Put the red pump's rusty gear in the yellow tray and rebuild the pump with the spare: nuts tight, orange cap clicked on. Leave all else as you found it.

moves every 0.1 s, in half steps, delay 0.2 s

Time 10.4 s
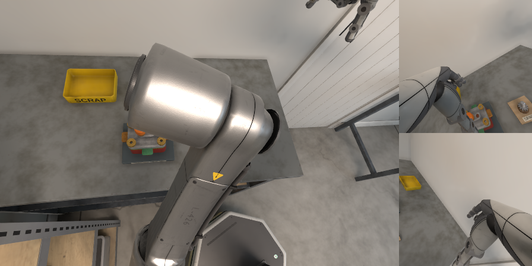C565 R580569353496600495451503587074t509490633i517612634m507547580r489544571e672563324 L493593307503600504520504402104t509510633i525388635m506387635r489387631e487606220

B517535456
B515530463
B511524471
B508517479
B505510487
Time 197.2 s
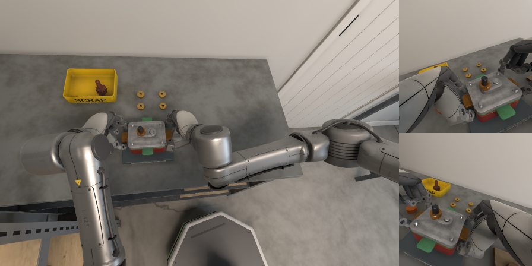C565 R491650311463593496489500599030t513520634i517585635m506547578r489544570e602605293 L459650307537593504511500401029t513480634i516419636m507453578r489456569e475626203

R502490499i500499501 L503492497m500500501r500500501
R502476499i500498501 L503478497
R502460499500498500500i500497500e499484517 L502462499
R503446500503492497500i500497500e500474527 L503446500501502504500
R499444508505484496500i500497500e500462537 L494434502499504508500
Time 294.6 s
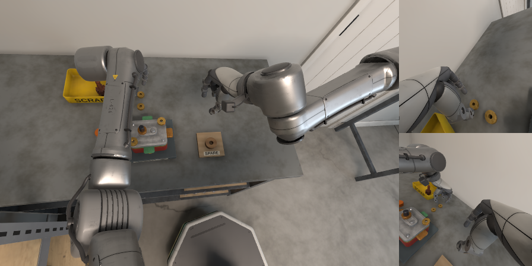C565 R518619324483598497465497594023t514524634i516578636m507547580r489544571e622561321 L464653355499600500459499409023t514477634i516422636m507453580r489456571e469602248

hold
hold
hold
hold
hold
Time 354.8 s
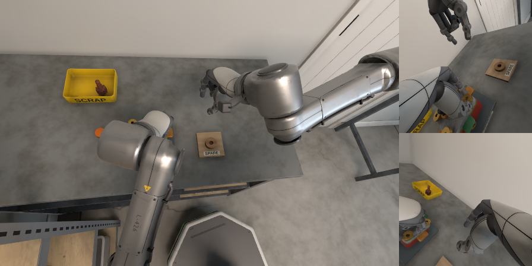C565 R517619324483599497465497594023t514524634i516578636m507547580r489544571e621561321 L487643304500600500463500407006t516463632i516429634m507453575r489457566e473626202

L504496505502568499500t507451468m500500497r500499497
L508496503500570497500t507451468m500500497r500499497e443458544
L511494501499572498500t507452469m500500497e452458552
L510494499499556498500t507452469i514557462m500499498r500499499
L510494499500530497500t507452469m500499498r500498499
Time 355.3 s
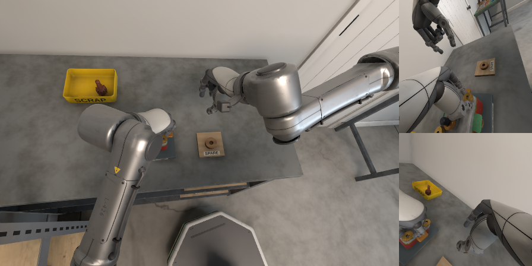C565 R516619324483599497465497594023t514524634i516578636m507547580r489544571e621561321 L487643304499600500421500438006t517462632i516428634m507453570r489455561e457616210

Lt506453469i513558461
Lt506454470
Lt506454470
Lt502474488i506534486
Lt500499500i500501500
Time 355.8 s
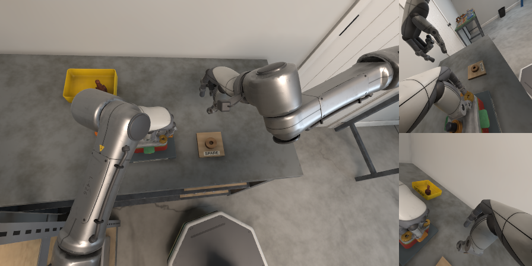C565 R517619325483599497465497594023t514524634i516578636m507547580r489544571e622561321 L486643305500600500411500454005t517461632i516428634m507452567r489453560e455614212

Lt500500499i500499500
Lt500498499
Lt501497499i500498500
Lt501497499
Lt500499499i500496500
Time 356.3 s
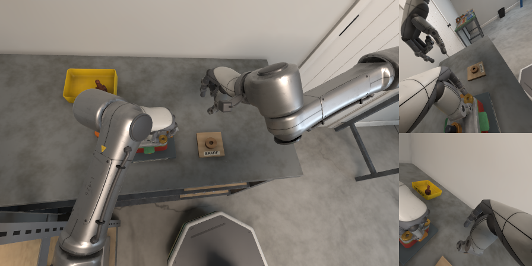C565 R517619324483599497465497594023t514524634i516578636m507547580r489544571e622561321 L487643304500600500411500455011t516467633i516427634m507452567r489453560e455614212

Li500497500
L504498499t501498498i500499500
Li500502500
L503498497500486500500
L504498499498458501500t501496499i500503500
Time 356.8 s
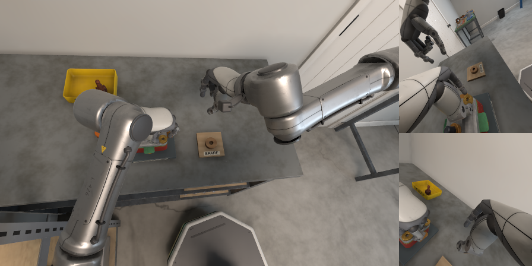C565 R517619324483599497465497594023t514524634i516578636m507547580r489544571e621561321 L488643305500600500411500455014t516468632i516424634m507452567r489453560e455614212

L504498499498436501500t501495499
L503498497501426502500t501494498i500503500e559542462
L503498497503440500500t501492498
L506498498501468502500t501492497
L504498499
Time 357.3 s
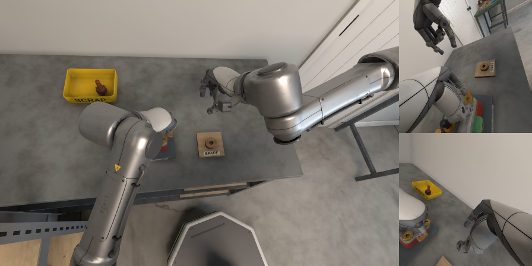C565 R517619324483599497465497594023t514524634i516578636m507547580r489544571e621561321 L487643304501600500439500421011t516467631i516428634m507452567r489453560e465622204

Li500502499
L503498500t501492497
Li500502499
Lt502491498
Li500503500
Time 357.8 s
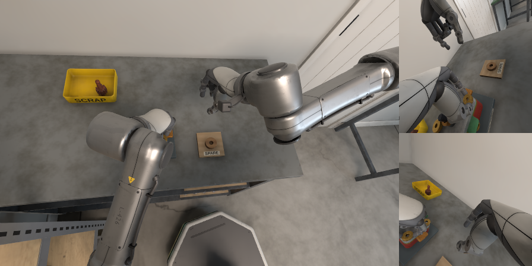C565 R517619324483599497465497594023t514524634i516578636m507547580r489544571e621561321 L488643304500600500445500416010t516466631i516428634m507452567r489453560e466622204

Lt502490498
hold
Lt502489497i500503499
Lt501482496i503518495m499501511r500503510
Lt504464484i507538482m500501508r500503507
Lt508450469i511550467m500500503r500501503
Lt508449468i510549468m500500497r500500497
Lt508448467i510550467
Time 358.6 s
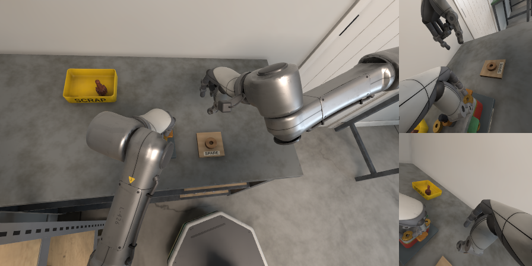C565 R517619324483599497465497594023t514524634i516578636m507547580r489544571e621561321 L488642304500600500445500416008t516465632i517431634m507453575r489456567e466622204

Lt508450468m500500497r500499497
L507502502502518499500t507452469i511552466m500500497r500499497
L506508500500550500500t507457471i510547470
L504508502500556500500t507456470i511547469m500499498r500499498
L506508500499536498500t507457470
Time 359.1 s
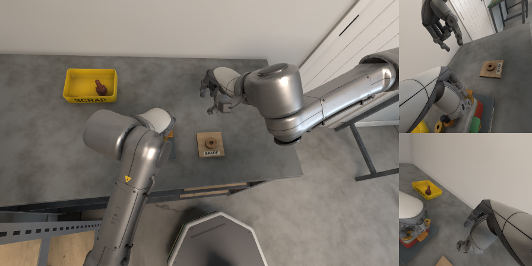C565 R517619324483599497465497594023t514524634i516578636m507547580r489544571e621561321 L487641304500600500434500425000t518457630i517433632m507453570r489455562e462619206

Lt507457470
Lt506458470m500499499
Lt506457470
L508510501500518500500t506457470
L508510501500546500500t507457470e479478534
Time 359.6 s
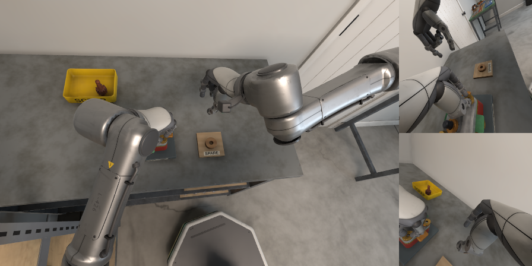C565 R517619324483599497465497594023t514524634i516578636m507547580r489544571e621561321 L487641304500600500424500435000t518457631i517433633m507451568r489454561e458617208

L507510499500552500500t507457470e477474541
L508510501497534500500t506458470
L509510498t506458470i511548468
Lt506458470
Lt506458470
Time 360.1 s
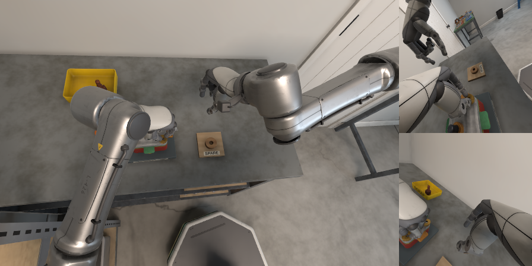C565 R517619324483599497465497594023t514524634i516578636m507547580r489544571e621561321 L487641305500600500410500457000t518456630i517433633m507451568r489454561e453612214

L510510496500520500500t506458470
L510510496500548500500t506458470
L510510496499554498500t506458470
L510510496497534500500t506458470
Lt506458470
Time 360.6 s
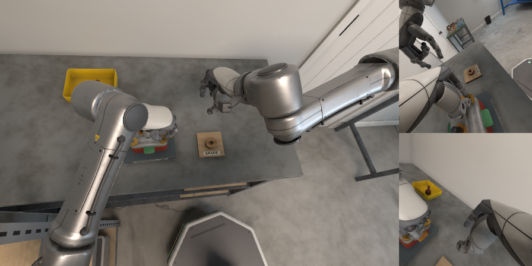C565 R517619324483599497465497594023t514524634i516578636m507547580r489544571e621561321 L487641305500600501403500477000t518456630i517432633m507451568r489454561e451609218

Lt506458470
Lt506458470
L509510492499520498500t506458470
L509510492497546500500t506458470
L510510494497550500500t506458470
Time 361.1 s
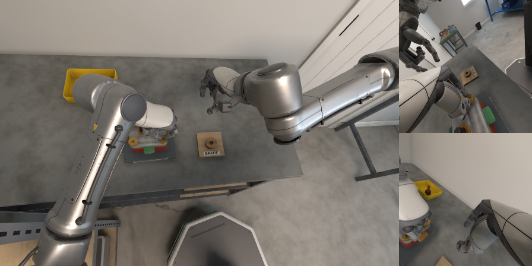C565 R517619324483599497465497594023t514524634i516578636m507547580r489544571e622561321 L487641305500600501401500484000t518456630i517433633m507451568r489454561e450607220

L509512492497532500500t506458470
Lt506458470
Lt506458470
Lt506459470
Lt505463475i510544474m500501501
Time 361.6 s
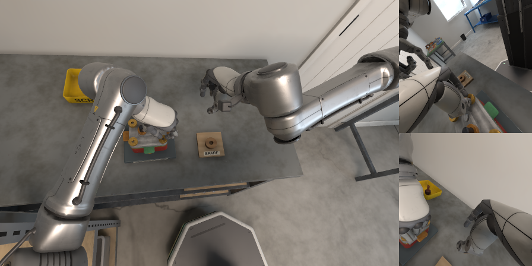C565 R517619324483599497465497594023t514524634i516578636m507547580r489544571e621561321 L487641306500600501400500506000t518456630i517433632m507451568r489454561e449604226

Lt501483492i505525491m500502504r500502504
Lt497512502i500498501m500501507r500501506
L505512488t496522504i498486503m500500507r500503508
Lt496523503i493480503m500500507r500502507
Lt496524503i495482502m500500506r500501505
Lt496524502i499496500
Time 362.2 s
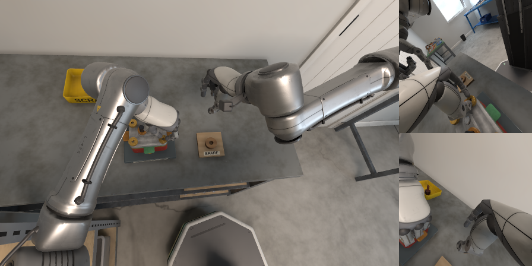C565 R518619324483599497465497594023t514524634i516578636m507547580r489544571e622561321 L489641305501600501400501507008t516464632i518427635m507452575r489456568e450604226

Lt498510500i500501500
Lt500499500i500503500
Lt501495500i500502500
hold
hold
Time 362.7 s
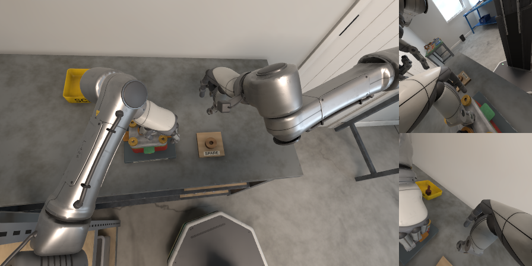C565 R517619324483599497465497594023t514524634i516578636m507547580r489544571e621561321 L487643304501600499400501507031t513483634i516419636m507453580r489457571e449604225

Lt500498500
hold
hold
L501498502
L501498502501484502500
L501498502501452502500e512528465
